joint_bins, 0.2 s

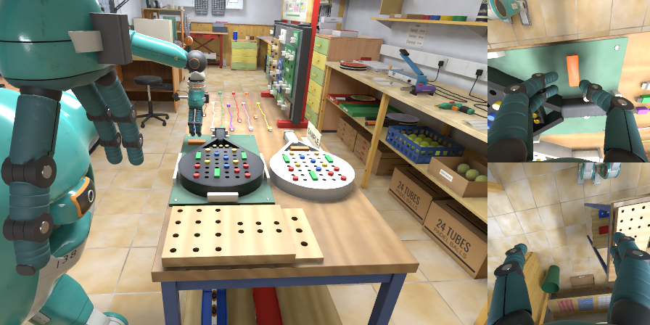R joints 21 139 41 99 -37 104 133, 353 -262 309, 0 0 -100, 0 100 0, 126, tips 0 -75 146, 12 74 147, -12 74 147. L joints 92 137 -79 114 -67 77 87, 293 551 59, 0 -1 -100, 3 100 -1, 31, tips 0 25 145, 12 -24 146, -12 -24 146. Torso joints 388. Base. Camera 485 -477 445, -2 90 -44, 100 4 4

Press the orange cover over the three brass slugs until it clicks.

128 128 128 128 128 128 128 255 128 128 128 128 128 128 128 128 128 124 128 120 131 124 116 132 64 128 128 128 128 128 128 128 128 128 128 128 128 128
